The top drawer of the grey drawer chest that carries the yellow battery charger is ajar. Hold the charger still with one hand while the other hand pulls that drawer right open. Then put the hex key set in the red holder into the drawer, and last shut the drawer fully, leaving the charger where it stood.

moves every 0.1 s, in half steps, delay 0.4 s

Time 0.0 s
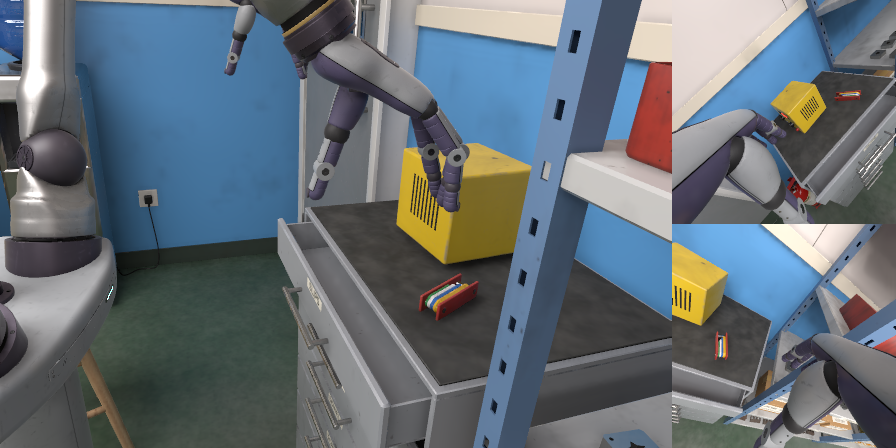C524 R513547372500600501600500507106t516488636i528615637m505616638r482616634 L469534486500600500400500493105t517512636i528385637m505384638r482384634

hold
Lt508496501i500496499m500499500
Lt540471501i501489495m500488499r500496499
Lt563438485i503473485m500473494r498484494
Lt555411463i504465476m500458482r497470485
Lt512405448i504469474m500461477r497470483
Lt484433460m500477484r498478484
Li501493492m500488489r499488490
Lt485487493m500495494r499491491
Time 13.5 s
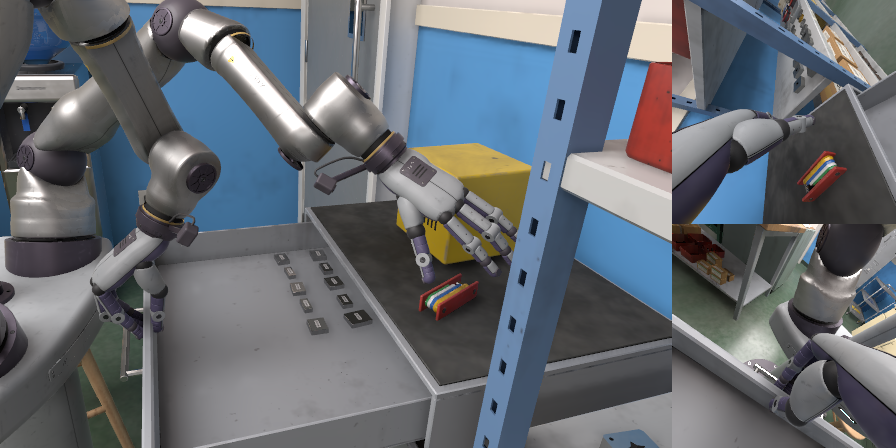C524 R433617405515599505407516468007t517531637i523554637m506555636r488554634 L542583416540588527430510571072t575456626i530371631m505363633r480359623

L501504502t492497500i499509502m500506501r501508501
L505510504500498500500t496489500i499513501m500511500r501511500
L509520509t498485501i499515501m500512500r501513500
L513532511500498500500t499489500i499512500m500511500r501512500
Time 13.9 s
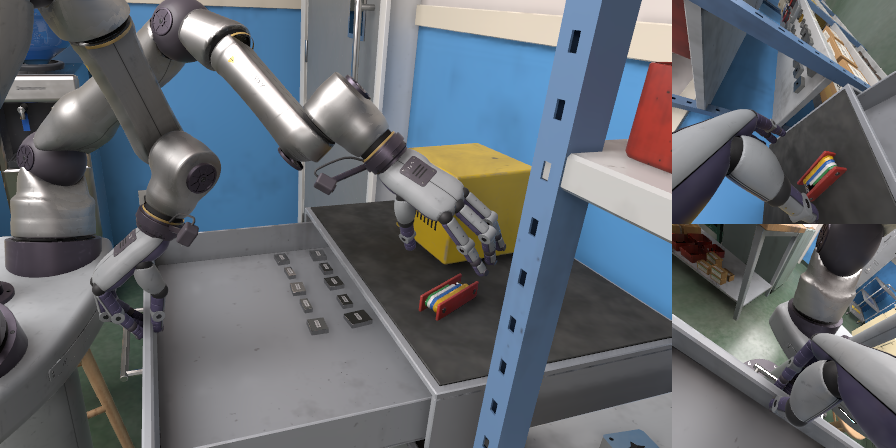C524 R433617405515599505407516468007t517531637i523554637m506555636r488554634 L542583416540588527430510571105t521510636i528385637m505384638r482383633

L514538513500498500500t500489500i499511500m500512500r501512500
L512536509t500489500i499511500m500512500r501512500
L509532509t500489500i499511500m500512500r501512500
L505532504498500501500t500491500i500505500m500512500r501511500
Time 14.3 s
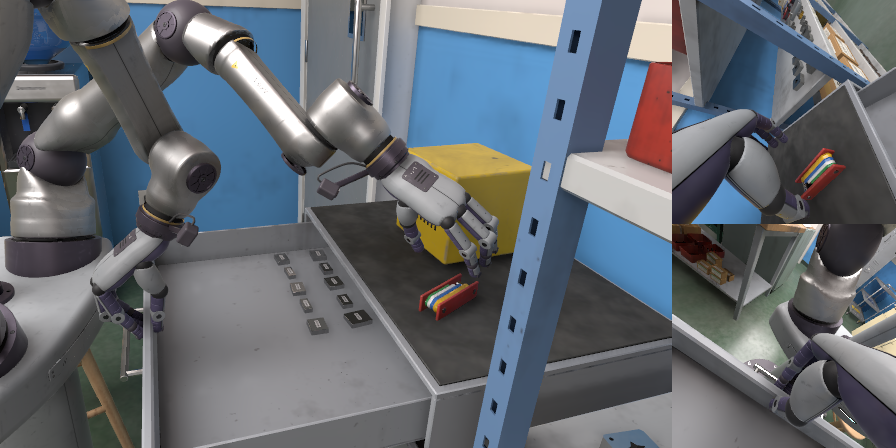C524 R433617405515599505407516468007t517531637i523554637m506555636r488554634 L544589418539588528429510570079t516495637i527402638m505398638r484399634

L504528503t500498500i500505500m500505500r500505500
L501524502t500498500i500504500m500505500r500504500
L500520500t500500499i500502500m500501500
L500520500t500491499i500505499m500504499
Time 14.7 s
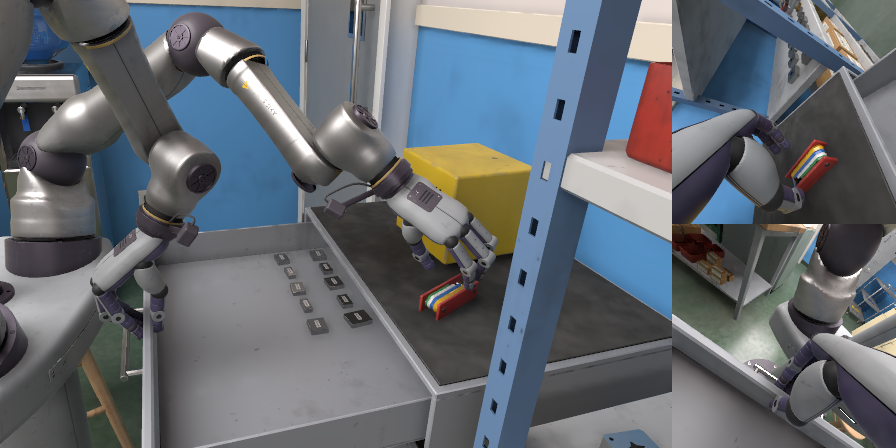C524 R433617405515599505407516468007t517531637i523554637m505555636r488554634 L546595419539588528429510569055t517484637i526413638m505411638r485412634

L501520502t500498500i500501500m500501500
L501514502
L500510500
L500508500i500499500
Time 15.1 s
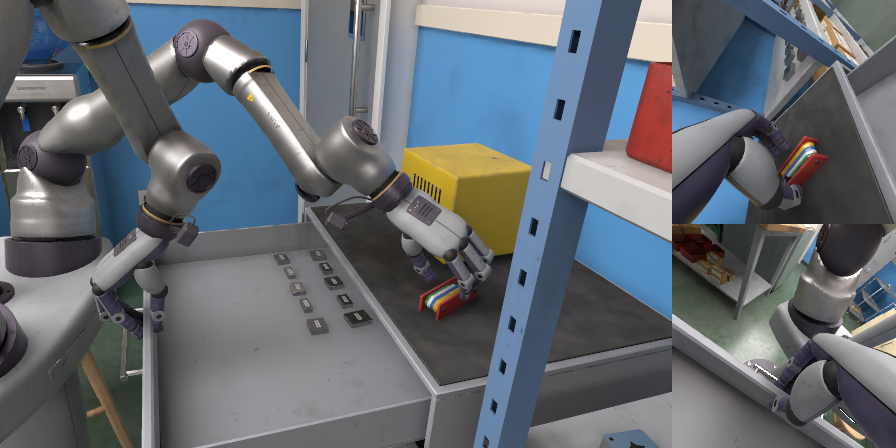C524 R433617405515599505406516468007t517531637i523554637m506555636r488554634 L546600419539588528429510569045t517479636i525418638m505416638r485416634

Lt500501500
Ri499482491r501492496 L500502500
Lt500498500i500502500m500502500r500502500
Lt500495500i500505500m500505500r500505500
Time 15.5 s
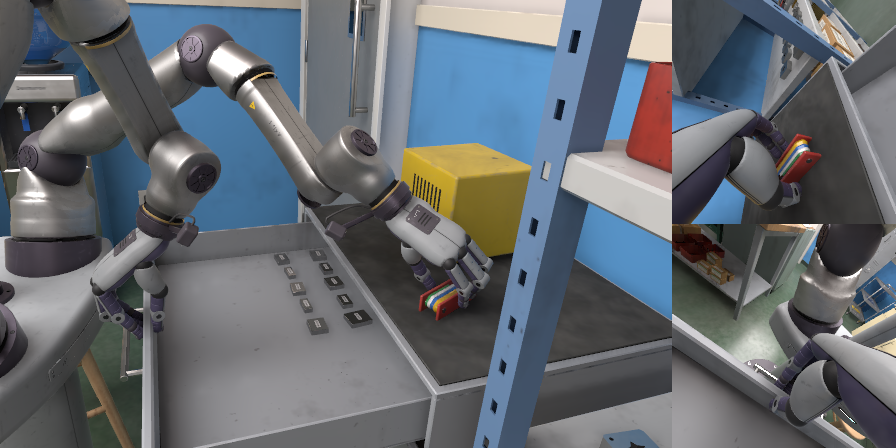C524 R433617405515599505406516468007t517531637i523554637m506555636r488554634 L546602419539588527429510569047t517480637i525417638m505416638r485416634

Lm500505500
Lt500495500i500505500m500505500r500505500
Lt500496500i500505500m500500499r500505500
Lt500496500i500505500m500499500r500505500
Lt500496500i500502500r500505500
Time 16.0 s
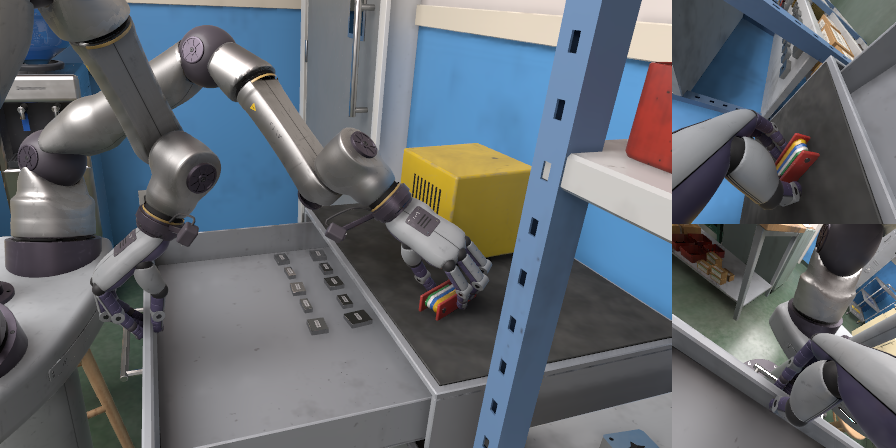C524 R433617405515599505407516468007t517531637i523554637m506555636r488554634 L546603419539588527429510569040t517477637i525420638m505420638r486420634

Lt500498499i500502499m500501500
Lt501488497i499508498m500504499
Lt502479494i499513497m500507498
Lt502475493i499516496m500507498
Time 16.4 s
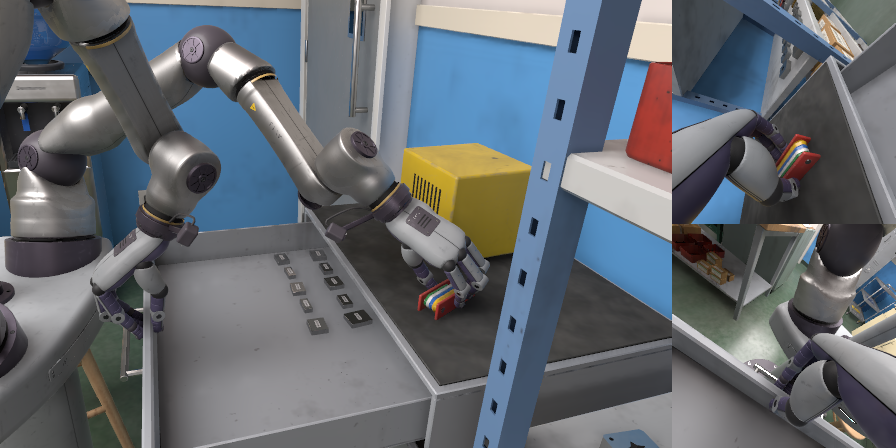C524 R433617405515599505407516468007t517531637i523554637m506555636r488554634 L546603419539588527429510569035t517474637i525424638m506420638r486426634

Lt502476493
Lt502476493i499517495m500508498r500502500
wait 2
L499486498
L497474499
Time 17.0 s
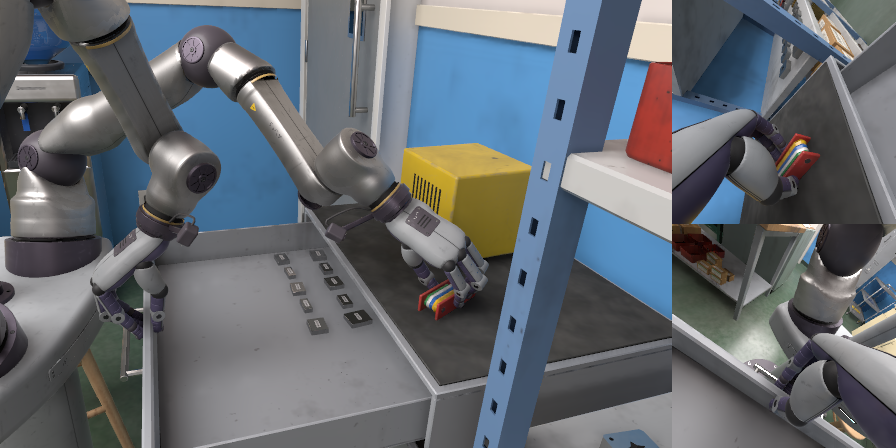C524 R433617405515599505407516468007t517531637i523554637m506555636r488554634 L546603419539588527429510569031t516471636i525425638m506423638r486429634

L487462498502510499500
L476460497504520500500
L460464495505528502500
L445476492505532504500
L436486492506534506500
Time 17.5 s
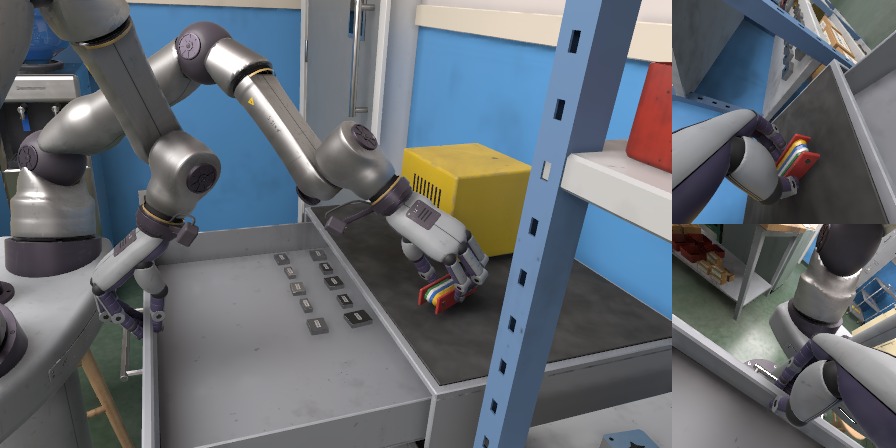C524 R433617405515599505406516468007t517531637i523554637m506555636r488554634 L545598419540588527431510572031t516471637i525425638m506423638r486429634

L433494491506534506500
L433500491505536504500
L436504492504534503500
L451504495502524503500
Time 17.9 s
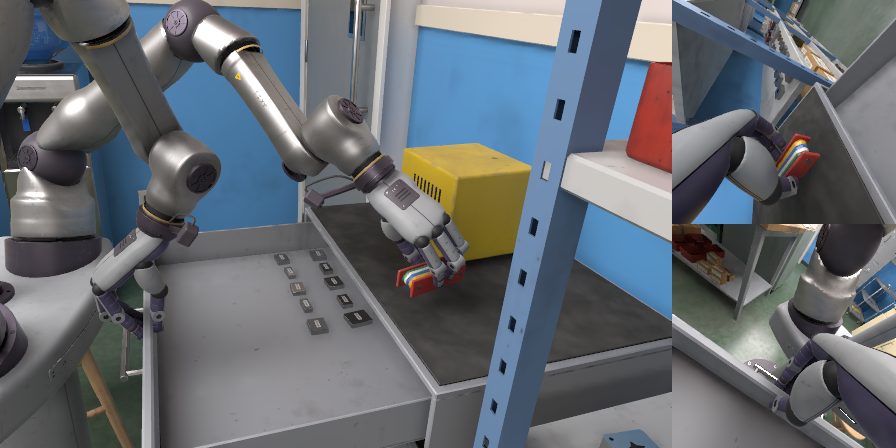C524 R433617405515599505407516468007t517531637i523554637m505555636r488554634 L535592417544587521449505586031t516471637i525425638m506423638r486429634

L467506498500516504500
L477504496499512503500
L479502496500510500500
L477504496500510500500
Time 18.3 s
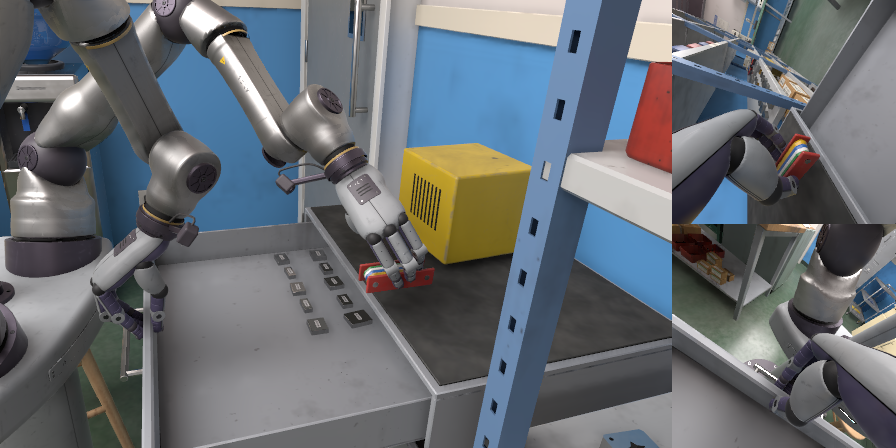C524 R433617405515599505407516468007t517531637i523554637m506555636r488554634 L523592415546588513470502595031t516471637i525425638m506423638r486429634

L477504499500510500500
L471504498500512500500
L451508495497522499500
L436516492497532499500
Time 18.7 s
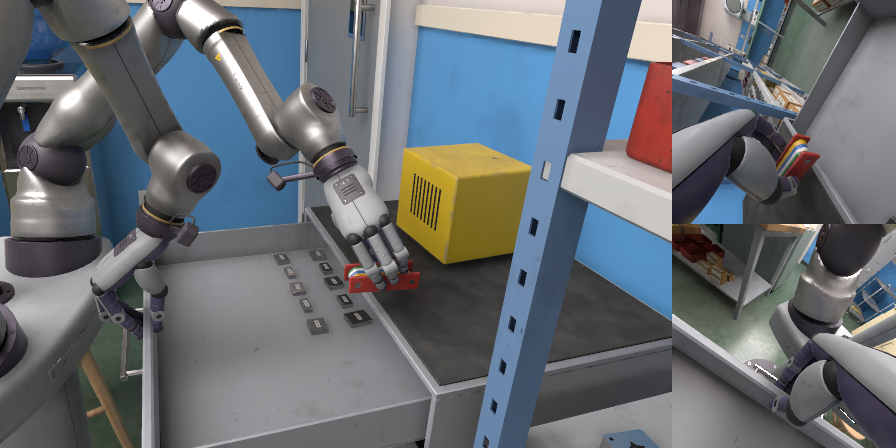C524 R433617405515599505407516468007t517531637i523554637m506555636r488554634 L518593414546588509478501598031t516471637i525425638m505423638r486429634

L432526492497534499500
L434544493496534500500
L444566494492534502500
L457582496490530503500
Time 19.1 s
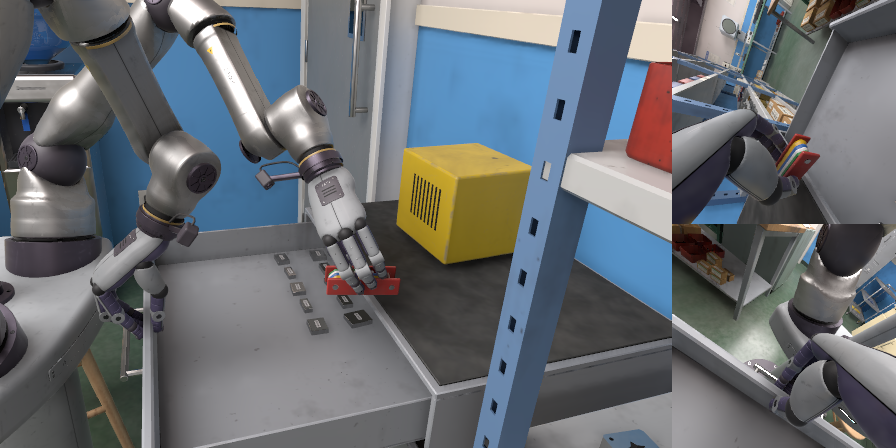C524 R433617405515599505407516468007t517531637i523554637m505555636r488554634 L509595413547588501494502600031t516471637i525425638m505423638r486429634

L475584500492522502500
L489576501494512501500
L496564500
L498552501
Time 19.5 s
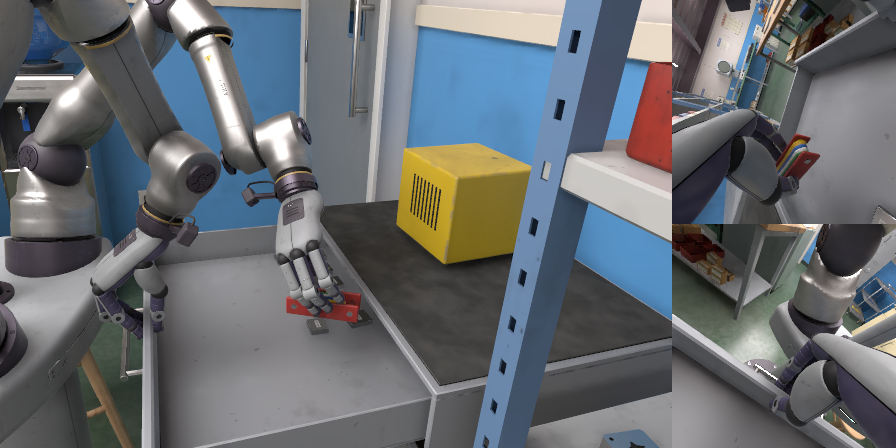C524 R433617405515599505407516468007t517531637i523554637m506555636r488554634 L497608411545588485519507598031t516471637i525425638m506423638r486429634

L500534500
L500520500
L500508500
hold
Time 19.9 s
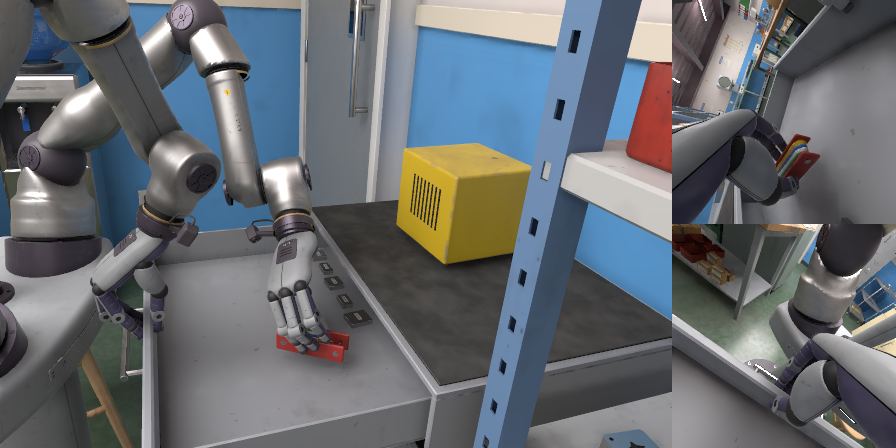C524 R433617405515599505407516468007t517531637i523554637m506555636r488554634 L495622411543588480524510597031t516471637i525425638m505423638r486429634

hold
hold
L499502498
Rt503536486m500497498r501491495 L499506498
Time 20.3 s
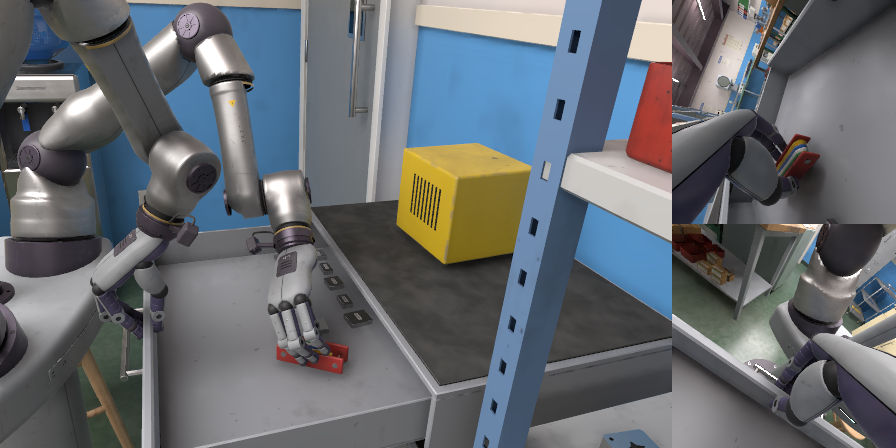C524 R433617405515599505407516468007t517531637i523554637m505555636r488554634 L495625411543588480524510597031t516471637i525425638m505423638r486429634

L500508500
L500508500
L500508500
L500508500
R500500500500500500500 L500498500t503476492m500508497r500504499
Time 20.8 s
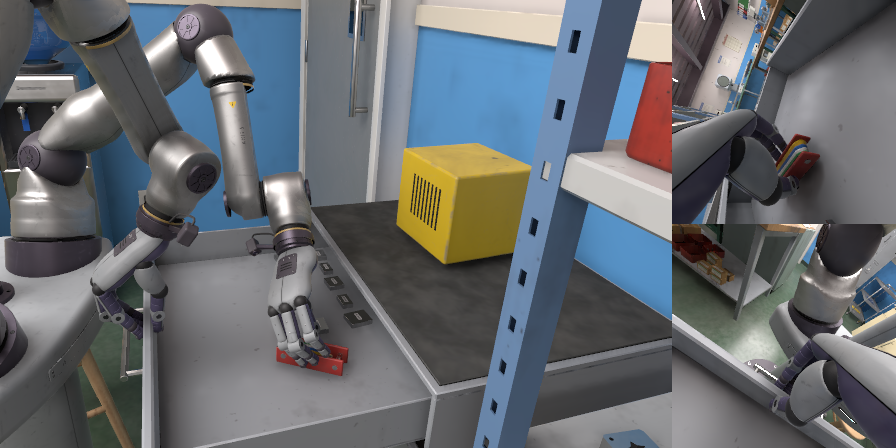C524 R433617405515599505407516468007t517531637i523554637m506555636r488554634 L495626411543588480524510597031t516471637i525425638m506423638r486429634

hold
L500500500
Lr500502499
hold
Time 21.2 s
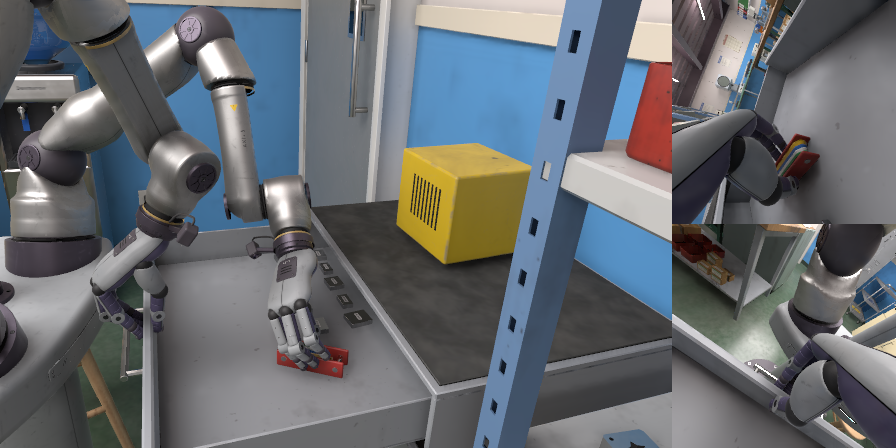C524 R433617405515599505407516468007t517531637i523554637m506555636r488554634 L495627411543588480524510597030t516471637i525425638m506423638r486429634

hold
Rt502527492i499486494m500498499r500494497 Lt501482495i499513497m500506498
Rt501510498i500495498m500499500r500498499 Lt500494499i500504499m500502499r500501500
Rt500499500i500501500m500501500r500501500 Lt500501500i500499500m500499500r500499500
Rt500499500 Lt500501500i500499500m500499500r500498500
Rt500499500i500502500m500502500r500502500 Lt500502500i500498500m500498500r500497500
Rt500499499i500502500m500503500r500503500 Lt500502500i500498500m500498500r500497500
Rt500497499i501508500m500508501r499507500 Lt500507500i501495500m500495500r499493500
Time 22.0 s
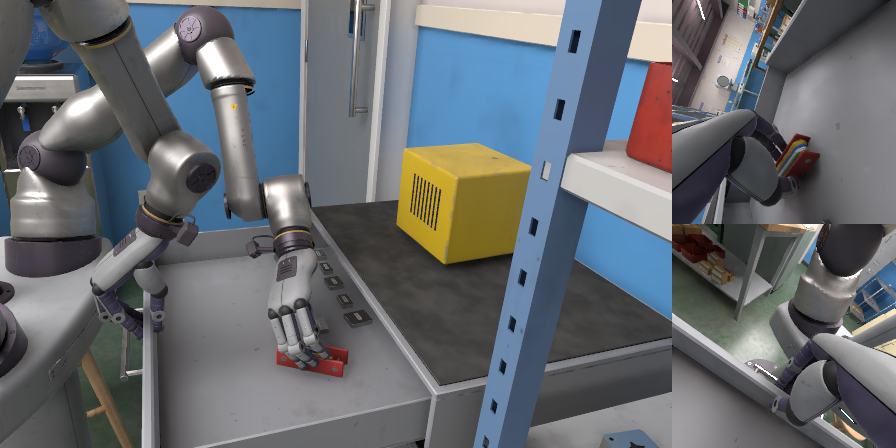C524 R433617405515599505407516468010t517529638i523555637m506556636r488555634 L495627411543588480524510597033t517472637i525423638m506422638r486430634

Rt500494499i501516500m500513501r499513500 Lt500508500i501494500m500494500r499488500
Rt500497499m500513501r498517500 Lm500496500
Rt500502500m500509501r499512500
Rt500505500
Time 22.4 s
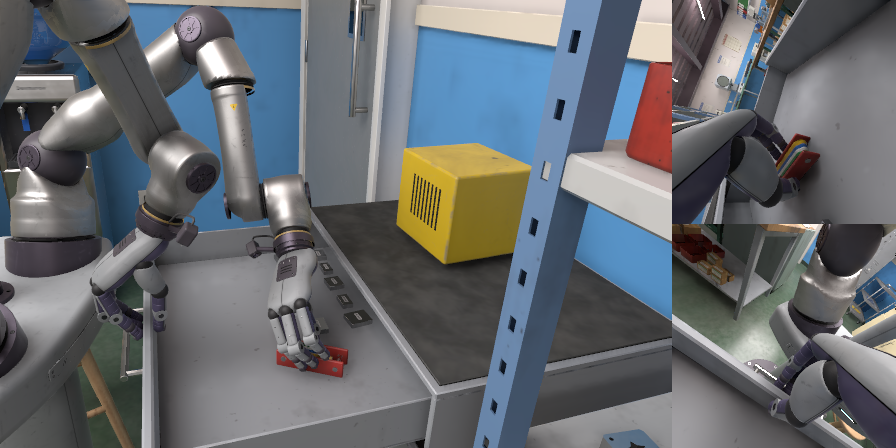C524 R433617405515599505407516468014t517528637i523558637m506558636r488557634 L495627411543588480524510597037t517474637i525421638m505420638r486426634

hold
Rt500503500
hold
hold
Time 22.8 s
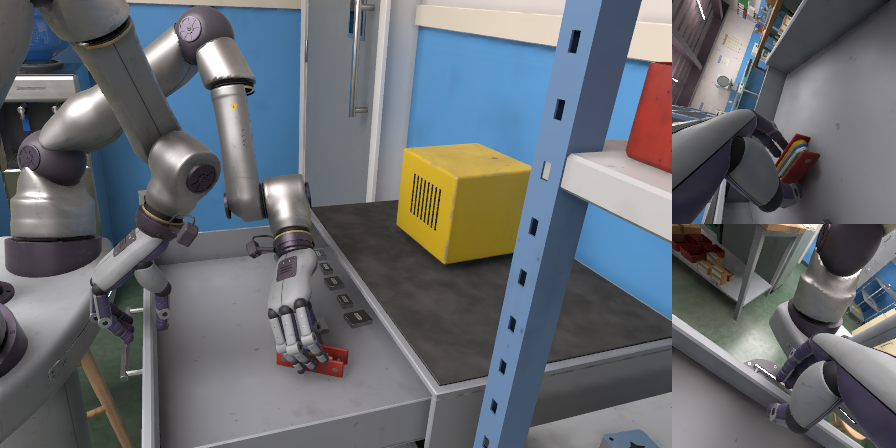C524 R433617405515599505407516468030t516526637i524573638m506573637r486574634 L495627411543588480524510597049t517481637i525416638m505415638r485415634

L500486500
L500466500
L500442500
R503500501t500498500i500504500m500504500r500503500 L501422502
R511498503t500491500i501509500m500510500r499509500 L500410509498500497500
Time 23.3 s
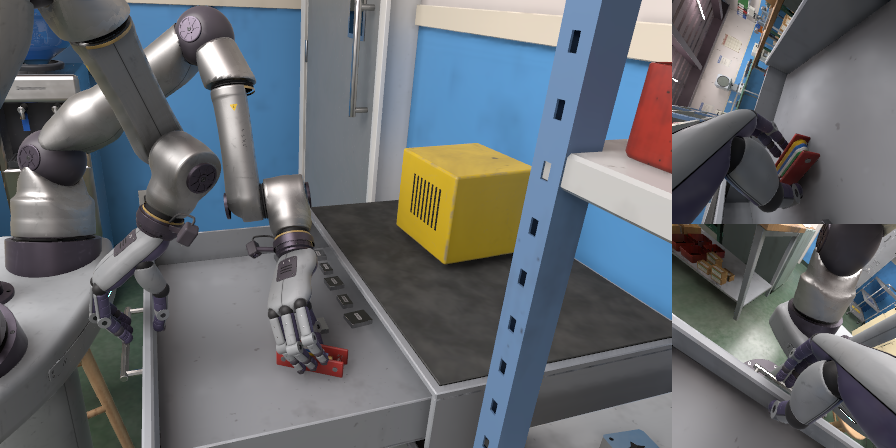C524 R433617405515599505407516468028t516528637i524573638m506573637r486575634 L495625411543588480524510597050t517481637i525416638m506415638r485415634

R523498508t500486500i501514500m500514500r499512500 L501408522497498495500
R537496514503502496500t500483500i502516500m500517500r499513500 L504420548496492493500
R551496518505502488500t500487500i501513500r499513500 L508438571495488491500t500503500i500498500m500498500r500498500
R567496522505500481500m500507500 L508458589496484493500t500508500i501492500m500492500r499492500
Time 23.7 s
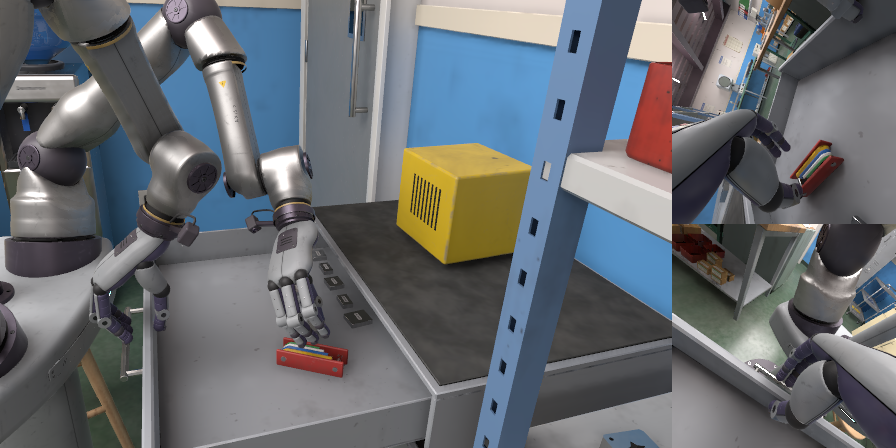C524 R435617406515599505406516468040t516523637i525579638m506580638r486580634 L495608412545587480524510597050t517481637i525416638m506415638r485415634

R579494527508500477500 L509476595495480496500t500513500i501487500m500487500r499487500
R592494534511500474500 L511484599496478497500t500516500i502484500m500484500r499484500
R594494533510500472500i500495501m500496500r500498500 L511486599498478497500t500513500i501488500m500488500r499488500
R594492533510500472500m500496500r500498500 L511486602500478496500
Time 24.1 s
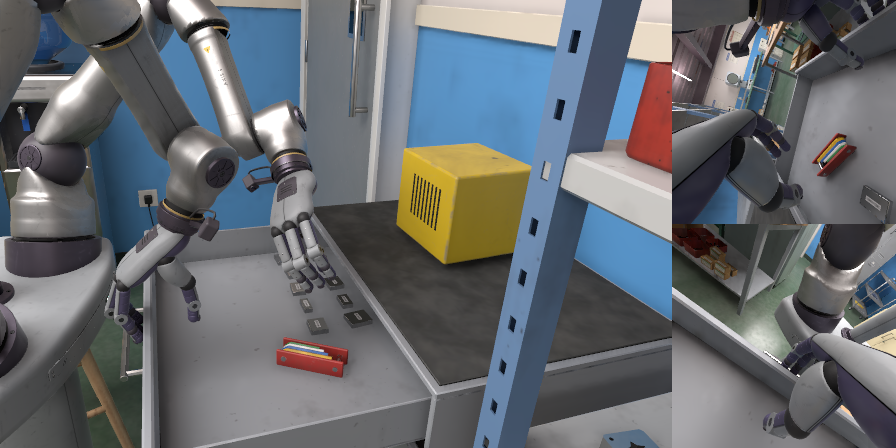C524 R444616409521597507407522469072t516509637i527598637m505598638r484597634 L497596426551584481516512598055t517484637i526413638m505412638r485412634

R593492531510500472500i499495501 L511488599499478494500
R591492532510500472500i499495500m500495500 L510486600501478493500r500499500
R591492532510500472500i499494500 L509486598501478493500
R590492530510500472500 L510486600501478493500
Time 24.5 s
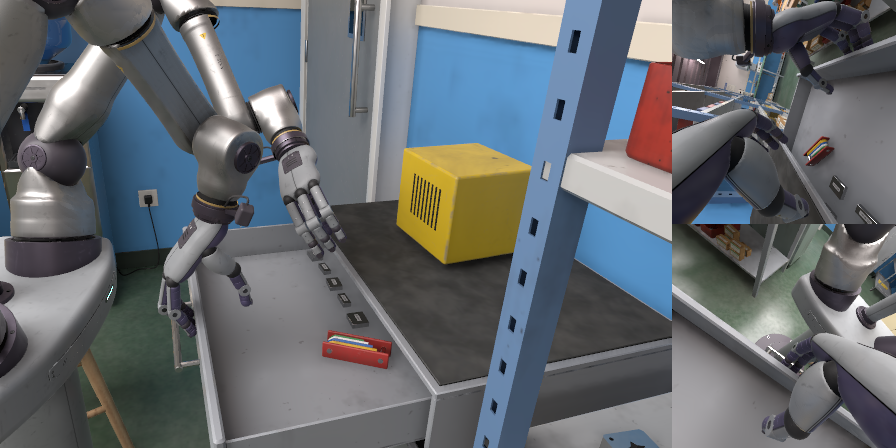C524 R467614417541590514414543472073t516508637i527597638m505597638r484596634 L500592450557582489499514599088t517501637i527397638m506396638r483396634

R587490529508500473500m500495500 L511488594503478494500
R583490530509500475500 L510488584503480494500
R580492529509500475500i500495500 L508490571502482495500
R574494526506500483500 L506492552502488495500
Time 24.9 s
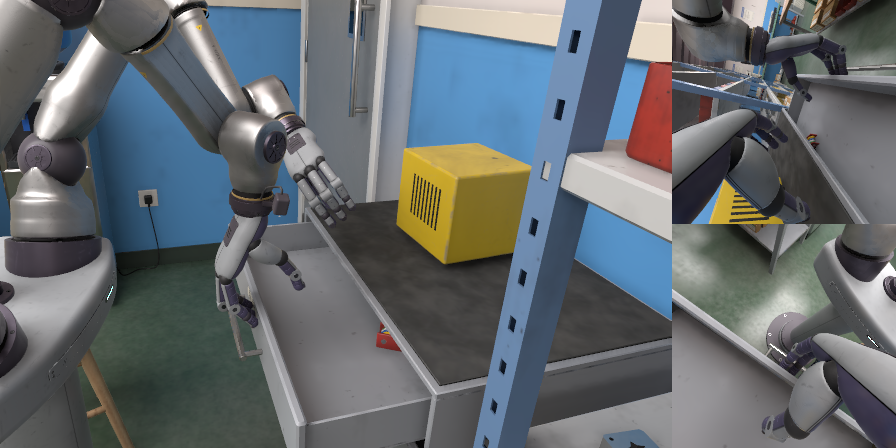C524 R485612423556581519423559475071t516508637i527595638m505596638r484595634 L502590470562579497485515598089t517502637i527396638m506396638r483395634

R564498521 L505494534503492496500
R553500517 L503496517
R542500513m500498499
R531500510i500498500m500499499
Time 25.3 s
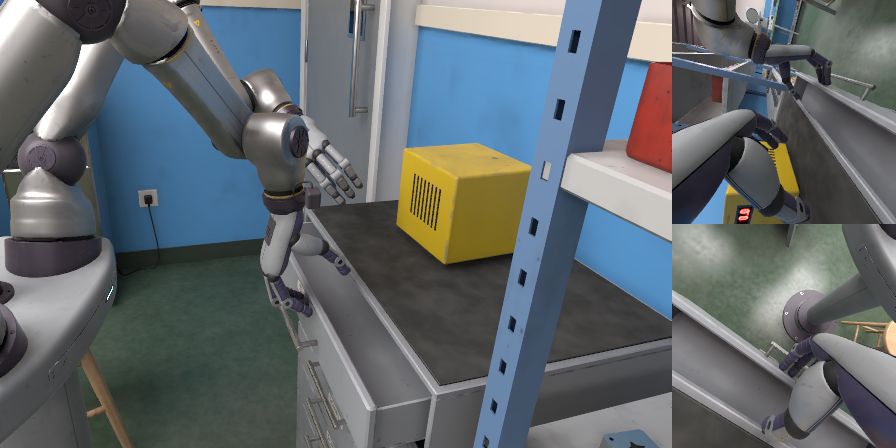C524 R502610429568570523433571478069t516508637i526593638m506593638r484595634 L503587485565576506474515595089t517502637i527396638m506396638r483395634

R520500507
R509500504
Ri500499500
Rm500501500
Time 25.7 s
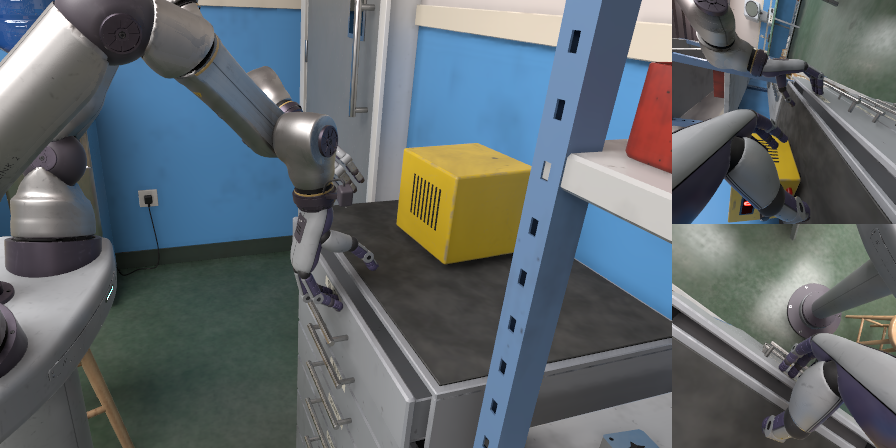C524 R512610432568570523434572478069t516508637i526593638m505593638r484595634 L504587487565575507472514595089t517502637i527396638m505396638r483395634

Ri500499500
hold
R504502500i500499500m500500501
R505502502
R508502502m500500501
R509502504
R508502502
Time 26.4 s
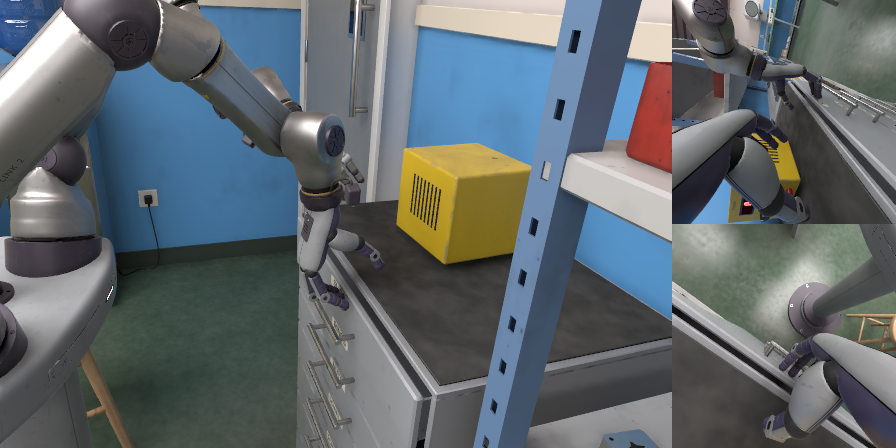C524 R513610432568570523434572478070t516508637i526594638m506594637r484595634 L504587487565575507472514595089t517502637i527396638m506396638r483395634

R506502503
R508500502
R509500504
R500502500
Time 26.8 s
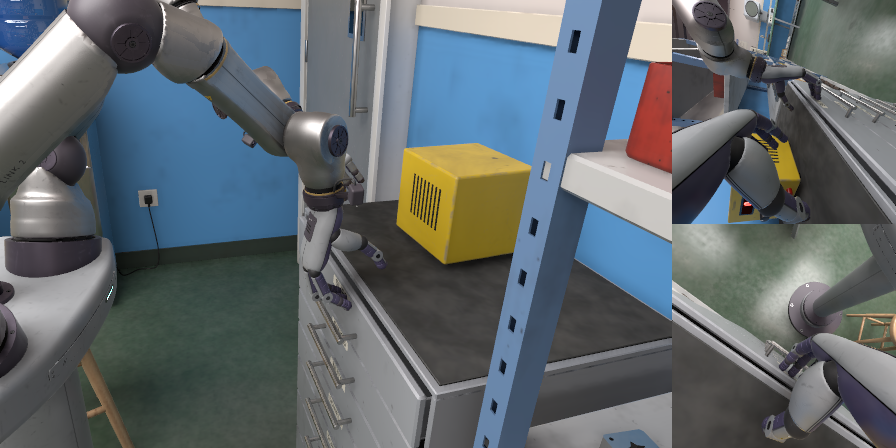C524 R514610433568570523434572478070t516508637i526594638m505595638r484595634 L504587487565575507472514595089t517502637i527396638m506396638r483395634

Rm500498500
R500502500m500498499
Ri500497500m500498499
hold
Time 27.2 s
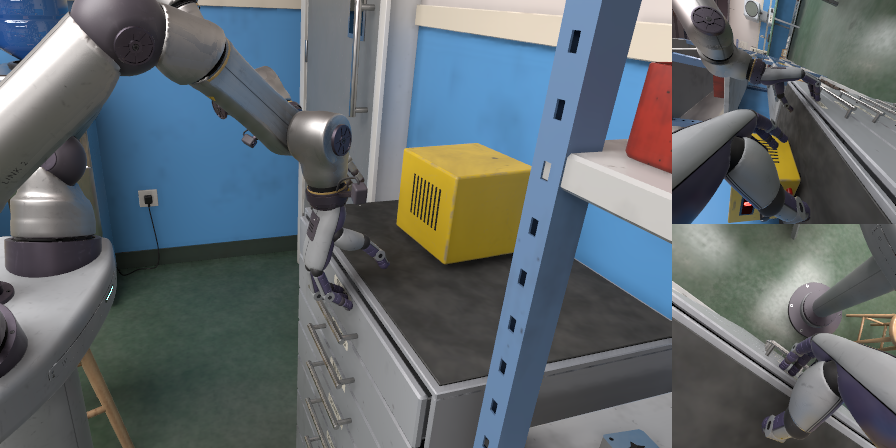C524 R515610433567570523433571478072t516508637i527596638m506596638r484595634 L504587487565575507472514595089t517502637i527396638m506396638r483395634

Rm500498500
R497496499t500495500i500503500m500504500r499506500
R489488497t500491500i501509500m500510500r499510500
R478476494i501511500m500510500
R466462489i501507500m500506500
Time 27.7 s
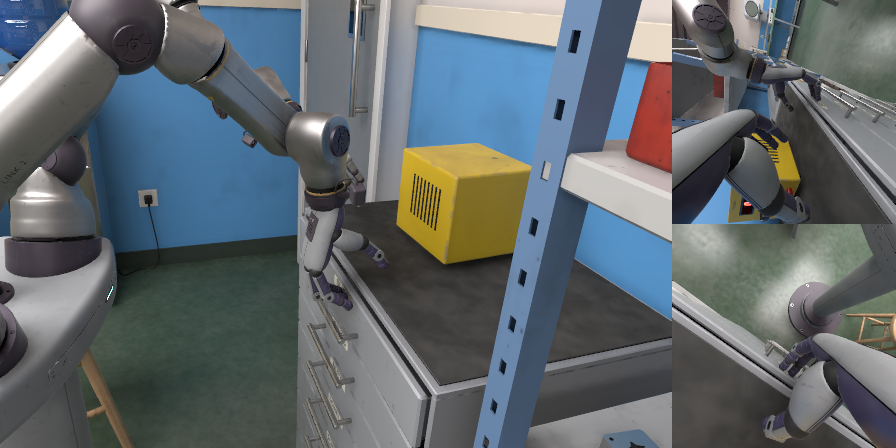C524 R514610433568570523434572478071t516508637i526595638m505595638r484595634 L504587487565575507472514595089t517502637i527396638m506396638r483395634

R457446485i500502500m500501500
R455436484
R458434487
R461438487
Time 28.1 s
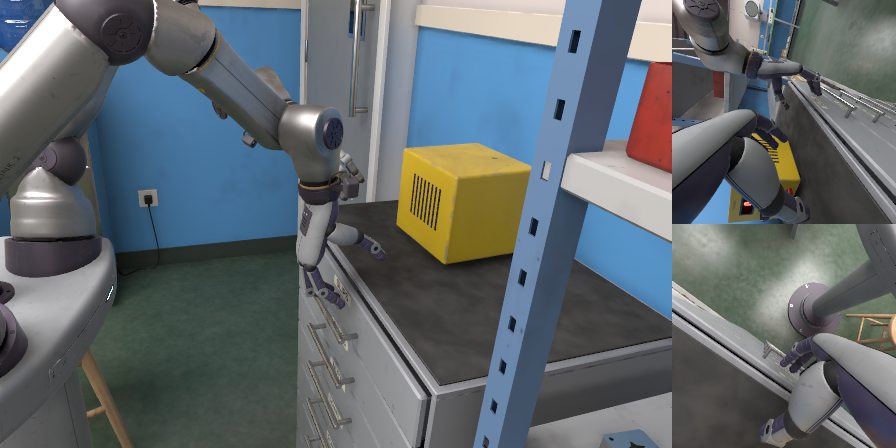C524 R509603431568569523434572478089t516499637i527605638m505605638r483605634 L504587487565575507473514595089t517502637i527396638m506396638r483395634

R469446490
R478460494
R486476496
hold
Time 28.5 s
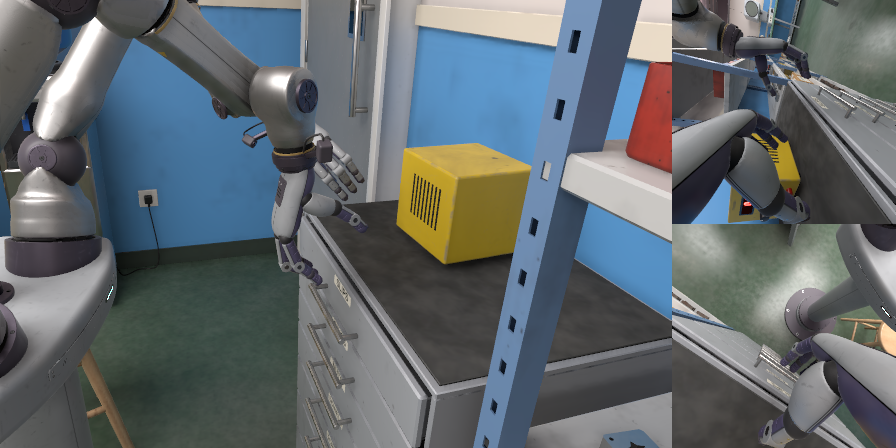C524 R501591428568569523434572478089t516499637i527605638m506605638r483605634 L504587487565575507473515595089t517502637i527396638m506396638r483395634

R500498500
hold
R500500500
hold
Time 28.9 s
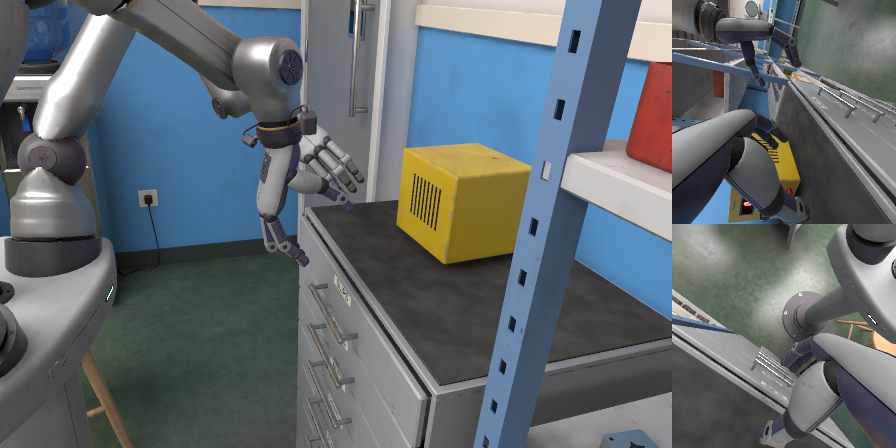C524 R498585427568569523434572478089t516499637i527605638m505605638r483605634 L504587487565575507472514595089t517502637i527396638m506396638r483395634

hold
hold
hold
hold
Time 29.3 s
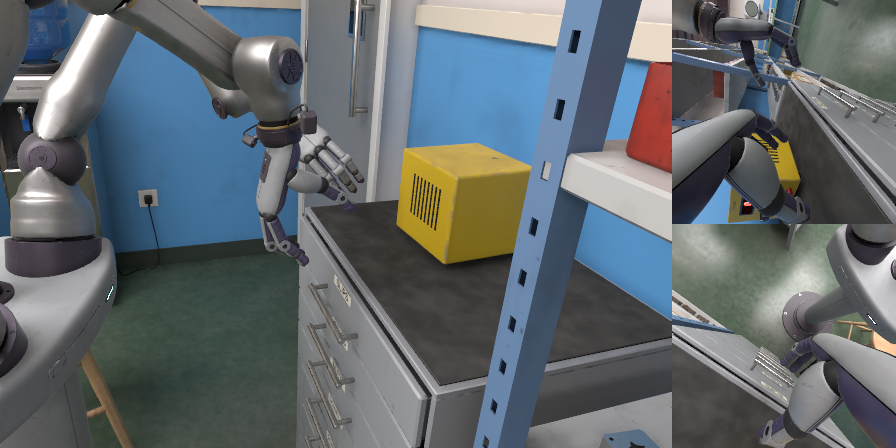C524 R498585427568569523434572478089t516499637i527605638m506605638r483605634 L504587487565575507472514595089t517502637i527396638m505396638r483395634

hold
hold
hold
hold
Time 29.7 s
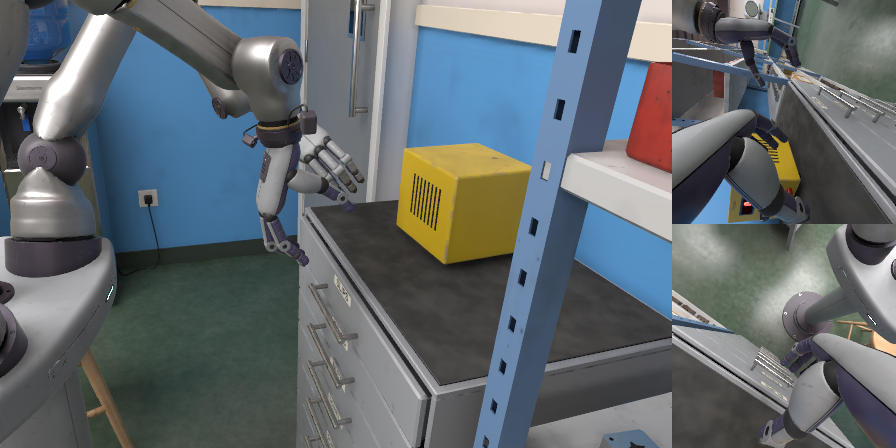C524 R498585427568569523434572478089t516499637i527605638m506605638r483605634 L504587487565575507472514595089t517502637i527396638m505396638r483395634

done
